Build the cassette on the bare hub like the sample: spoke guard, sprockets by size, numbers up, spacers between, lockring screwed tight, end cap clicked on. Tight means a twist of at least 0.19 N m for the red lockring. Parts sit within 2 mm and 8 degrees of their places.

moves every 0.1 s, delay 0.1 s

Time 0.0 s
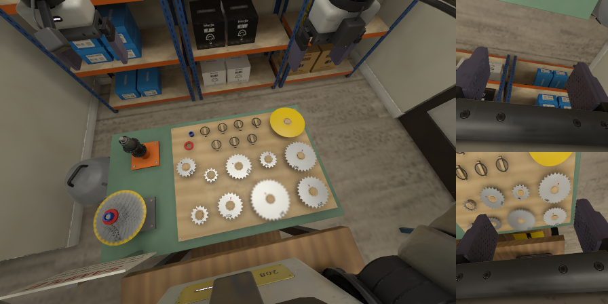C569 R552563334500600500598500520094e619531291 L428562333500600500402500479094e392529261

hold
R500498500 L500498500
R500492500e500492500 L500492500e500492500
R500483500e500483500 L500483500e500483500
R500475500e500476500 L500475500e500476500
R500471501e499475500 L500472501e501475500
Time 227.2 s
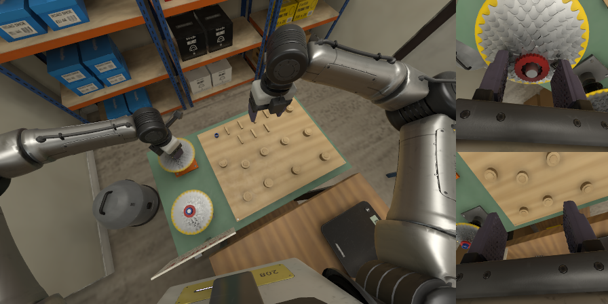C569 R529595321500600500597500523069e608564305 L449634305500600500587500452054e385561263

L500500500500445500500
L500499500500445500500
L500500500500445500500e500502500
L500500500500445500500
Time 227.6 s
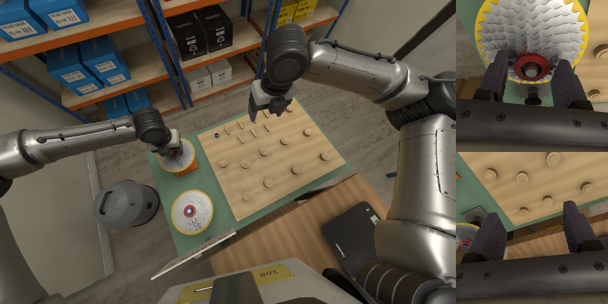C569 R529595321500600500597500523069e608564305 L449634305500600500593500536054e384563263

L500500500500445500500
L500500500500445500500e500502500
L500500500500445500500
L500500500500445500500
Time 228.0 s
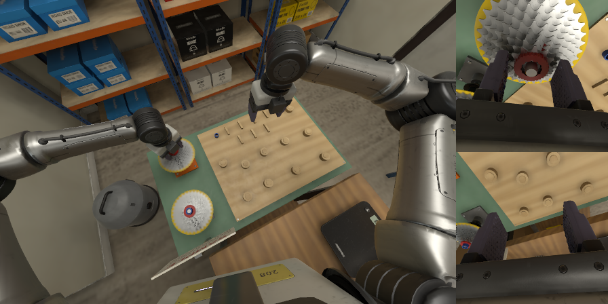C569 R529595321500600500597500523069e608564305 L449634305500600500550500587054e384564263

L500501500500445500500e498504499
L500500500500445500500
L500500500500445500500e499500500
L500499500500445499500
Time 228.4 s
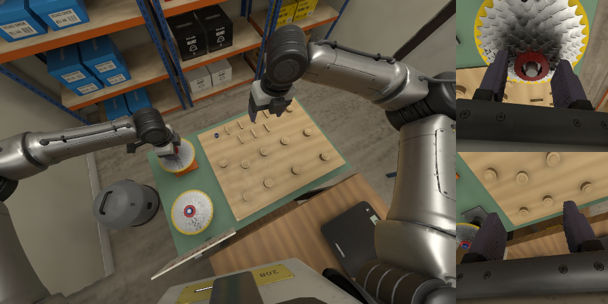C569 R529595321500600500597500523069e608564305 L449634305500600500474500597054e384565263

L500500500500445499500
L500500500500445500500
L500500500500445500500e500501500
L500500500500446500500
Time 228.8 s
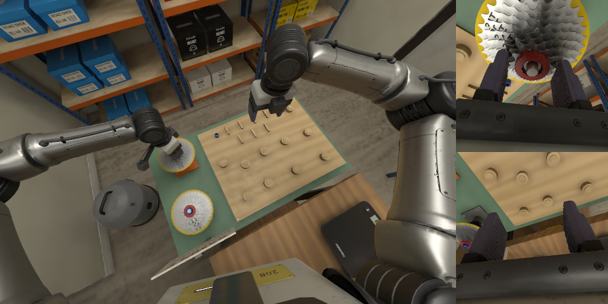C569 R529595321500600500597500523069e608564305 L449634305500600500414500550054e383566262

L500500500500446500500
L500501500500445500500
L500500500500445500500e499503499
L500500500500445500500
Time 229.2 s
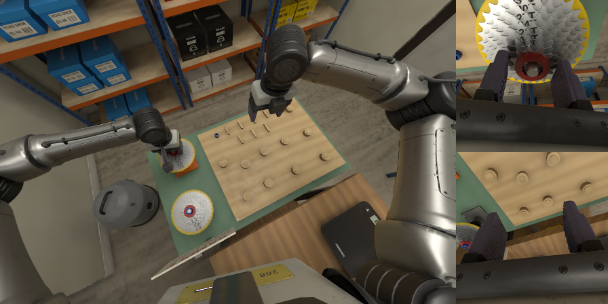C569 R529595321500600500597500524069e608564305 L449634305500600500403500476054e383568262

L500500500500445499500e499500499
L500500500500445499500
L500500500500445500500
L500500500500457500500
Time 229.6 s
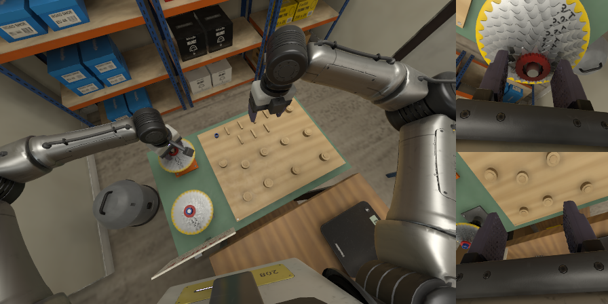C569 R529595321500600500597500523069e608565305 L449634306500600500448500415054e383569261

L500500500500478500500
hold
L500500500500499500500
L501500500500500500475
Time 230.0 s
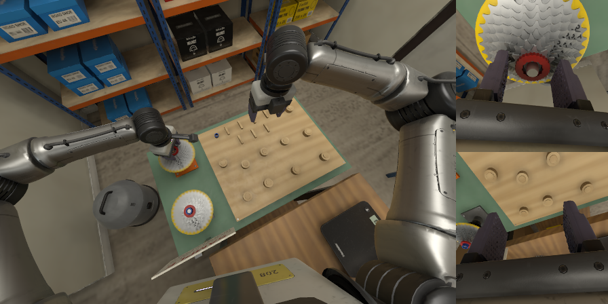C569 R529596321500600500597500523069e608565305 L449634305500600500485500401054e383570261

hold
L500500500
hold
hold
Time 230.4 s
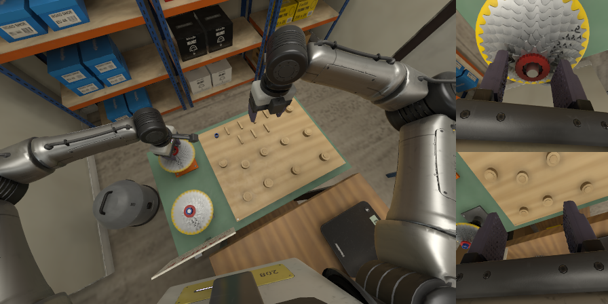C569 R529595321500600500597500523069e608565305 L449634305500600500485500401054e383570261

hold
hold
hold
L500500501500512500500
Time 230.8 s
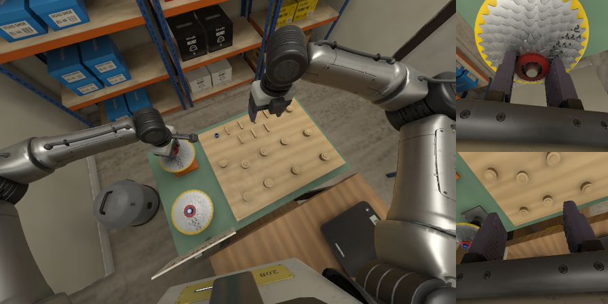C569 R529596321500600500597500523069e608565305 L449634305500600500485500401038e383570261

L500500501500532500500e499496500
L500500501500548500500
L500500501500555500500
L500500501501556500500e501495501
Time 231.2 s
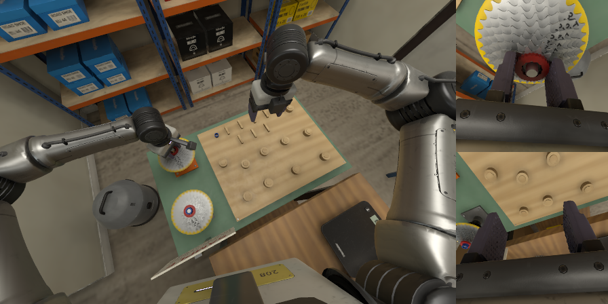C569 R529595321500600500597500524069e608564305 L449634305500600500450500414038e383569262

L500500501501556500500
L500500501500555500500
L500500501500555500500e502495502
L500500501500556500500
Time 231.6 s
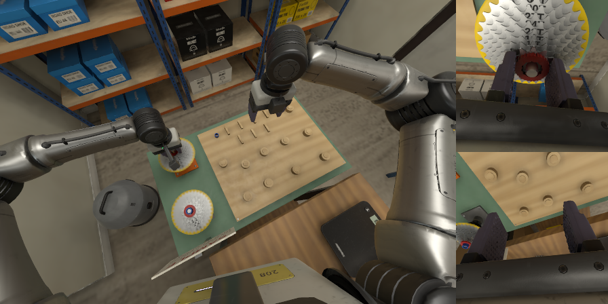C569 R529595321500600500597500523069e608564305 L449634305500600500403500475038e383568262

L500500501500555500500
L500500501500555500500
L500500501501555500500e501496501
L501500501501556500500
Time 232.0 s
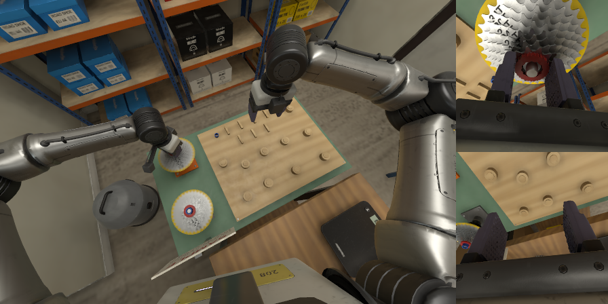C569 R529595321500600500597500523069e608564305 L449634305500600500413500550038e384566262

L501500501500555500500
L501500501500555500500e501497502
L500500501501555500500
L500499501501555500500
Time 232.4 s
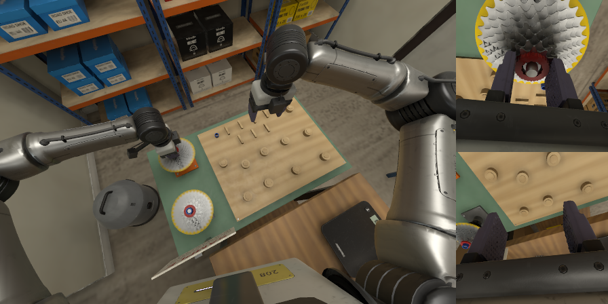C569 R529595321500600500597500523069e608564305 L449634305500600500474500597038e384565263

L500499501500555500500e500495500
L501499501500555500500
L501499501500556500500
L501499501500556500500e501496501
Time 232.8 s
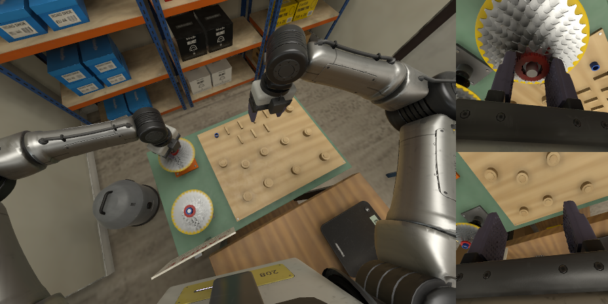C569 R529595321500600500597500523069e608564305 L449634305500600500549500587038e384564263

L500499501501555500500
L500499501500555500500
L500499501500555500500e500496500
L501499500500556500500
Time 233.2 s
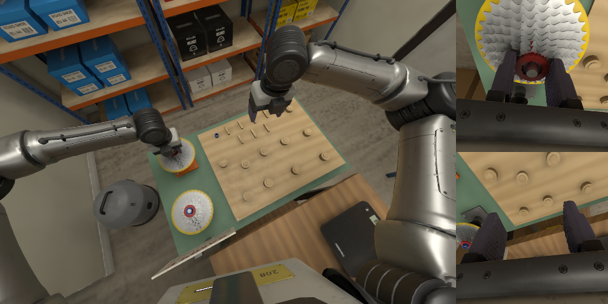C569 R529596321500600500597500523069e608565305 L449635305500600500596500527038e384563263

L501499500501556500500
L501499500500545500500
L500500500500524500500
L500500500500508500500
